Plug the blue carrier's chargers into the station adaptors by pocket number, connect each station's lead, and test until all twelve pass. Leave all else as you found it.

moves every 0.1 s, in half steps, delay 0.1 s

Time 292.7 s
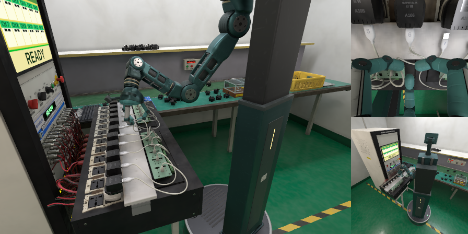C524 R453589433500600500522500598023t500480636i517510636m483510637e514562461

Re517468504
Re517468504
Re514468503
Re514468503
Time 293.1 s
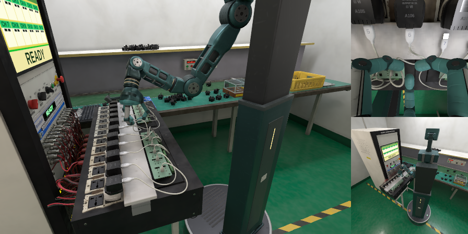C524 R453589433500600501522499598023t500480636i517510636m483510637e517555462

Re512466504
Re511464502
Re511466502
Re508474502
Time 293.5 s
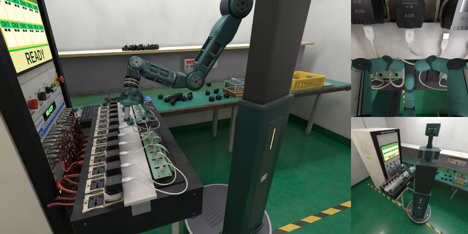C524 R453589433500600501522499598023t500480636i517510636m483510637e519548462

R500498500e506480501
Re504484502
hold
Re503492501
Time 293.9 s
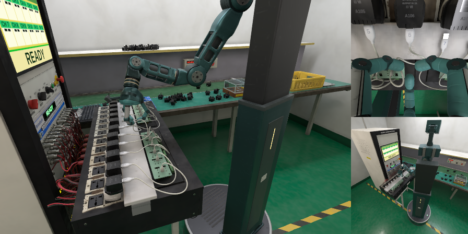C524 R453589433500600501522500598023t500480636i517510636m483510637e520544463

hold
hold
hold
hold
hold
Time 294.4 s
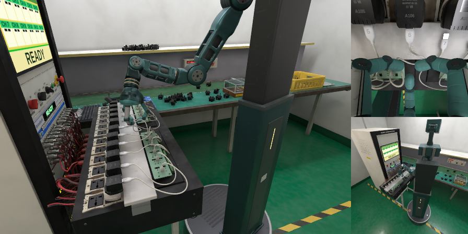C524 R453589433500600500522500598023t500480636i517510636m483510637e520544463

R502498499
R503498498 B502500500
R504500495 B503500500
R504500495 B504500500
R506500494 B505500500
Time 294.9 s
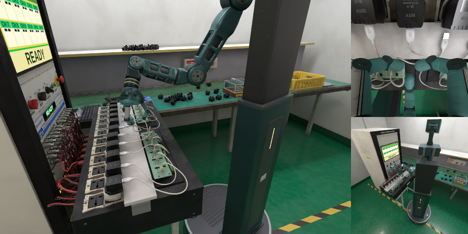C524 R453589432500600500522500598023t500480636i517510636m483510637e520544463

R509500492 B507500501
R510500489 B508500501
R510500486 B508500501
R510498486 B509500501
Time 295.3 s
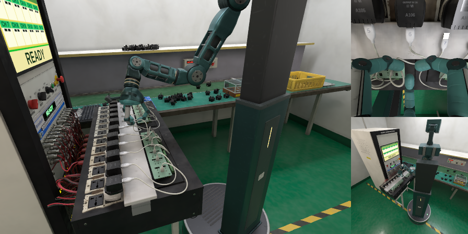C524 R453589432500600500521500598023t500480636i517510636m483510637e520545465

R512498485 B510500501
R513500482 B512500501
R515500483 B512500500
R515500483 B513500501
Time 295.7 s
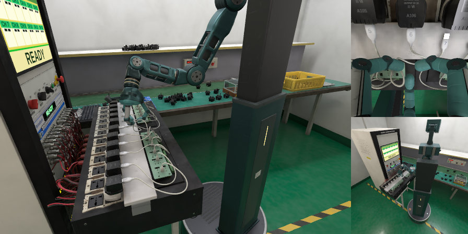C524 R453589432500600501521499598023t500480636i517510636m483510637e519545467

R516500480 B514500501
R518500477 B515500501
R518500477 B515500501
R518500477 B516500501
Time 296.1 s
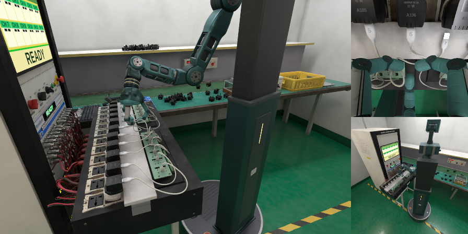C524 R453589432500600501521500598023t500480636i517510636m483510637e518546471

R520500475500502500500 B516500501
R520500475 B516500501
R520500475 B517500501
R520500475 B517500502
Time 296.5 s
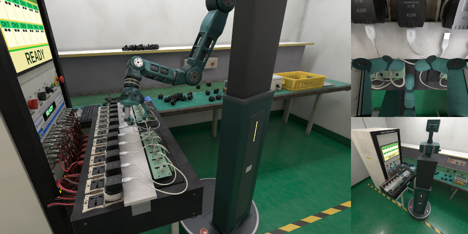C524 R453589432500600501521499598023t500480636i517510636m483510637e516547474

R520500475 B517500502
R522498474 B518500501
R522498474 B518500501
R520500475 B517500501
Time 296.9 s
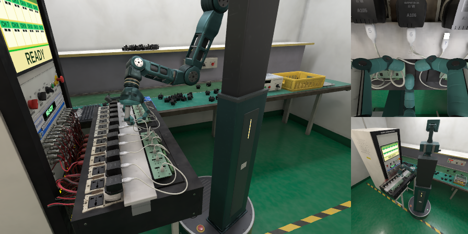C524 R453589432500600501521499598023t500480636i517510636m483510637e514548479

R520500475 B517500502
R521500473 B518500501
R519500474 B517500501
R520500475499502498500 B516500501
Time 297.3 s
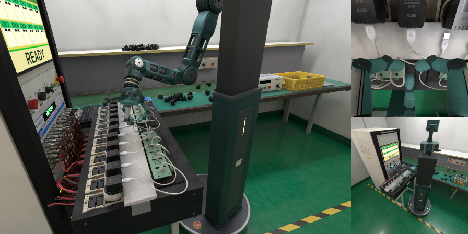C524 R453589432500600501521499598023t500480636i517510636m483510637e511548483

R521500477 B516500502
R518500477 B516500501
R517500478 B515500501
R516500480 B514500501
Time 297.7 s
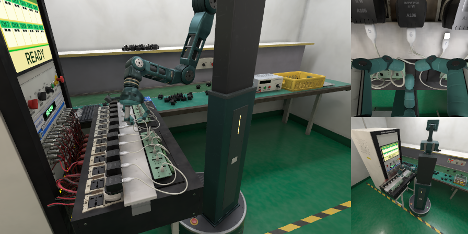C524 R453589432500600500521500598023t500480636i517510636m483510637e509548486

R519500481 B514500501
R516500480 B513500501
R514500481 B512500501
R514498484 B512500501
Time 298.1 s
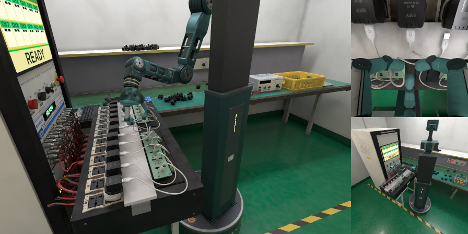C524 R453589432500600500521500598023t500480636i517510636m483510637e506548489

R512498485 B511500501
R510500486 B509500501
R511500488 B508500501
R510500489 B508500500
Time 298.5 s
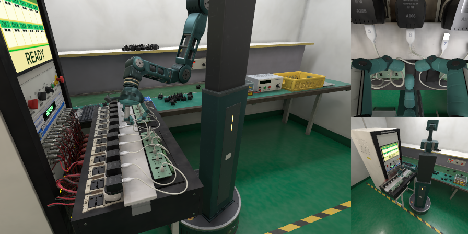C524 R453589432500600500521500598023t500480636i517510636m483510637e505548491

R507500493500502500500 B506500500
R506500494 B505500500
R506500494 B504500500
R504500495 B503500500
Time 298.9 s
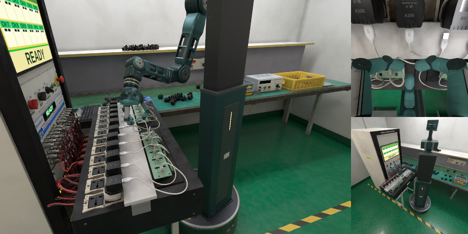C524 R453589433500600500522500598023t500480636i517510636m483510637e504548493

hold
hold
hold
R496500509
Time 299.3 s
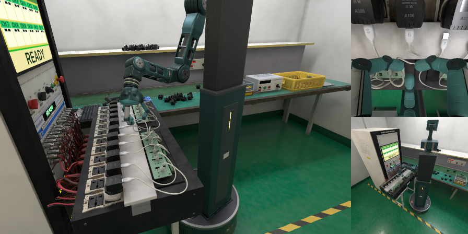C524 R453589433500600500522500598023t500480636i517510636m483510637e503548493

R493500523
R487500544
R483500558
R480500565
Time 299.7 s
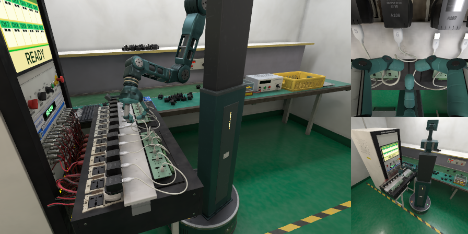C524 R450589441500600500522500598023t500480636i517510636m483510637e504550497

R480500562
R485500547
R491502530
R496502512
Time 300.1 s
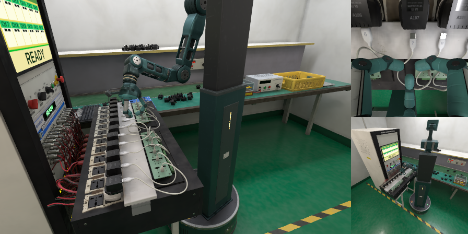C524 R447589451500600500522500598023t500480636i517510636m483510637e505551501

R498500504
hold
hold
R497508499
R492516498501500497500
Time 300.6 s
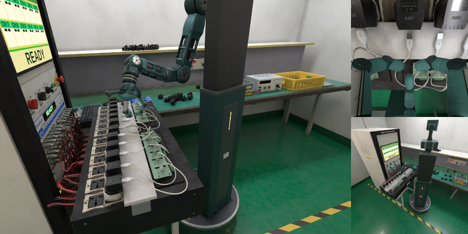C524 R447590451500600500522500598023t500480636i517510636m483510637e505551501

R486528497501500494500
R482536495501500494500
R484538494
R488532496501500497500
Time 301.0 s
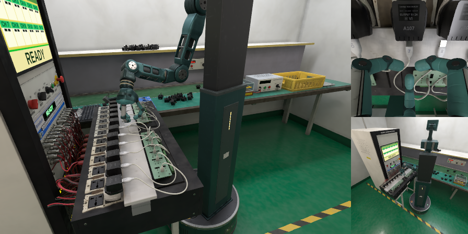C524 R444597450504600501521498598023t500480636i517510636m483510637e502549500

R493528497
R497522499
R497516499
R498510501
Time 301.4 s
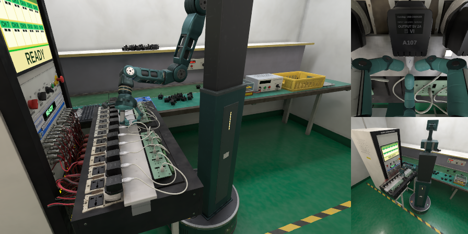C524 R443602450505600502521497598023t500480636i517510636m483510637e501549499

hold
R500502500
hold
hold
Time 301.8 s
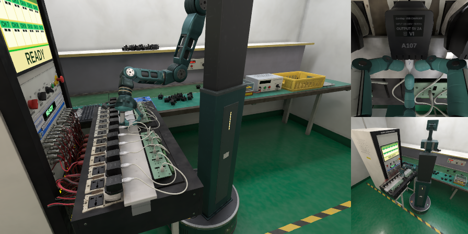C524 R443602450505600501521498598023t500480636i517510636m483510637e501549499

Rt500503500i498499500m503498500
Rt500502499i498499499m502499499
Rt500503499i497498498m504498498
Rt500499500i499500500m501500500
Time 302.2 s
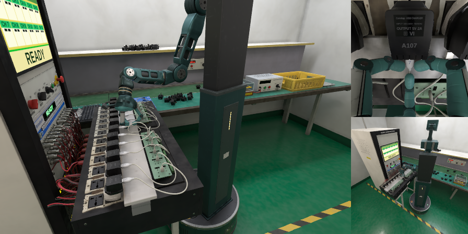C524 R443602450505600501521498598019t500482636i515509636m485509636e501549499

Rt500502500i498499499m503498499
Rt500502499i497498499
hold
Rt500503499m502499499
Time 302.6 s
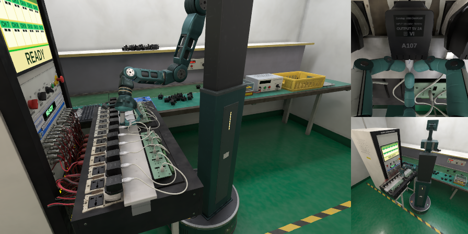C524 R443602450505600501521498598017t500482636i515509636m487508635e501549499

hold
hold
R500498500t500504498i495497497m503498498
R500494500
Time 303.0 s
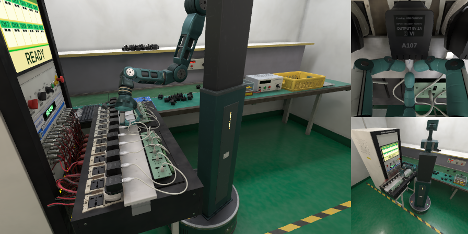C524 R443602450505600501521498598016t500483636i515509636m488507634e501549499

R500490500499502503500m502499499
R500486500499504506500
R503486501496506512500t500503498i496498498m499501501
R504486500495508518500
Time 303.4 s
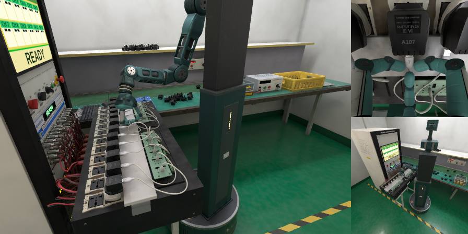C524 R442599450500600500524500597014t500483637i515509636m490506633e503550501

R506488498496510519500i497498499m498501502
R505488497497510521500t500502499
R503490498496510519500m498501501
R501490497496508517500i498499498
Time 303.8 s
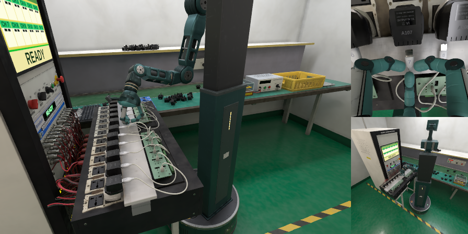C524 R443597450485599497531507595015t500483637i515509637m488507635e511553504

R497494499498504511500t500501499
R496498498499502506500i498499499
Ri498499499
Rt500502499i497498499m501500500
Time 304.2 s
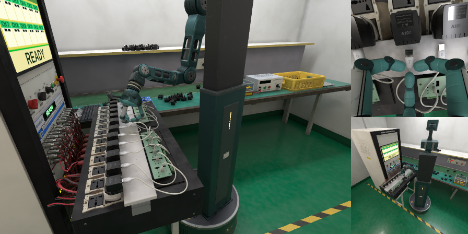C524 R442596449480598497532510594016t500483636i515509636m487507635e513553505

Rt500503499i496498498m501499499
hold
hold
R497500499504504502500i497498498
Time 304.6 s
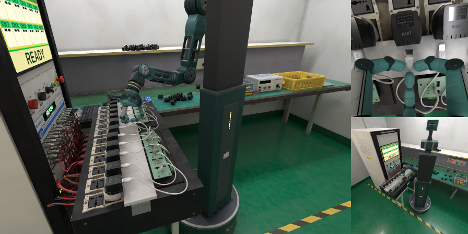C524 R442596449480598497532510594015t500483637i515509637m488507635e513553505

R494500499506506506500t500502499m499500501
R493500497i498499498
R494500499501502502500m499501501
Rt500501499i498499499
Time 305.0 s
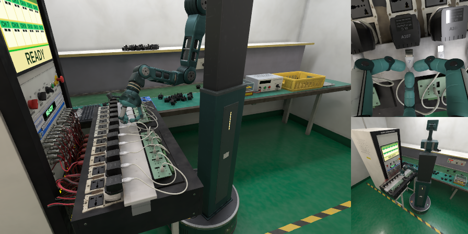C524 R441596449478597500535508593016t500483637i515509636m488507635e512553504

hold
hold
R499498498
R498500497
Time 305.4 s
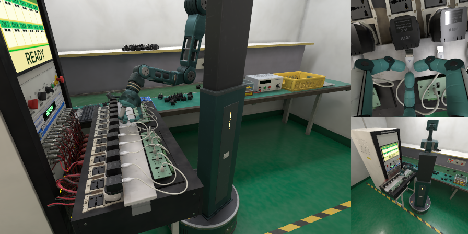C524 R441596449478597500535508593016t500483637i515509637m487507635e512553504

R496500498502500499500
R496502498
R498502497
R501502497
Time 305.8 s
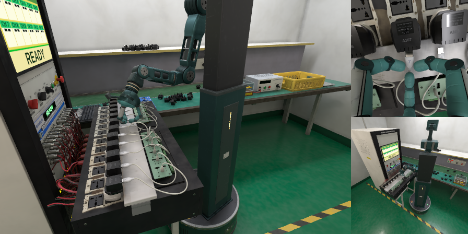C524 R440596448478598501535507593016t500483637i515509637m487507635e511553503

R499500498502500499500
R499500498501498494500
R497498499502496492500
R497496502502494489500
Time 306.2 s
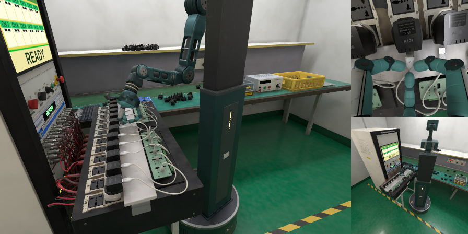C524 R440596448482598501534505594016t500483637i515509637m487507635e509552502

R497496502503494486500
R497494502505494485500
R497494502505494485500
R498494501503494486500
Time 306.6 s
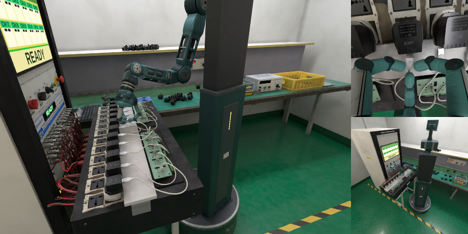C524 R440595448492600504530499595016t500483637i515509637m487507635e504550499

R497496502503494486500
R497496502503494486500
R497494502503494486500
R498494501502494489500
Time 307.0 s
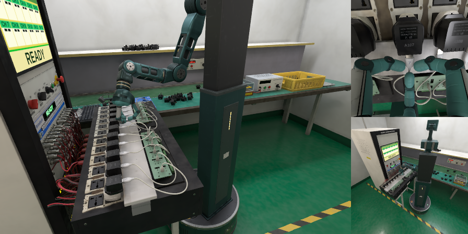C524 R440594449502600506525494597016t500483637i515509637m487507635e498548497

R497496499502496492500i498499498
R497496499501500494500
hold
Rt500502499i497498498
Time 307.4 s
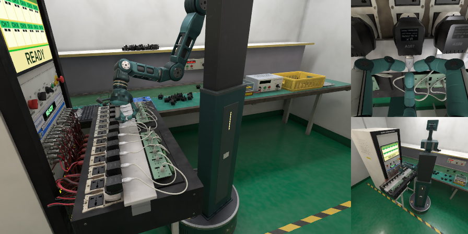C524 R439594449506600507524492597016t500483637i515509636m487507635e496547496

Rm501500500
hold
Rt500503499i496497498m502499499
R497498499t500506497i492495495m505497497
R494498499t500509494i488493491m509495493
R492498498i488493491
